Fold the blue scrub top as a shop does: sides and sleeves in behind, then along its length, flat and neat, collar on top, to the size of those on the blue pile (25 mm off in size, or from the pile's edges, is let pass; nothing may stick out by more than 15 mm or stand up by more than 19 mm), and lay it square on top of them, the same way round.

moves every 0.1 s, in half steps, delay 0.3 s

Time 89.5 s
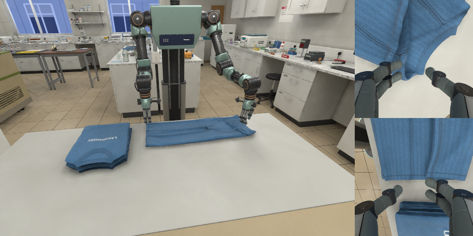C529 R454623477498599514514514402039t500471645i512528647m488528647e444573547 L605630482510599509572486568040t500529645i512472646m488472647e580567554

L502528500
L502528500
L502528500
L504526499
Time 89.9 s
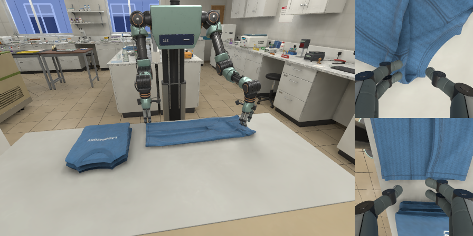C529 R454623477498599514514514402039t500471645i512528647m488528647e444573547 L605635482510599509572486568040t500529645i512472646m488472647e579566553

L502526498
L502520500
L500512502
L502504502
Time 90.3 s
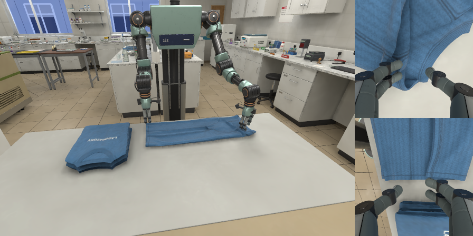C529 R454623477498599514514514402039t500471645i512528647m488528647e444573547 L606641482510599509572486568040t500529645i512472646m488472647e579566551

L502500502
L505498505
L507498505
L511498508
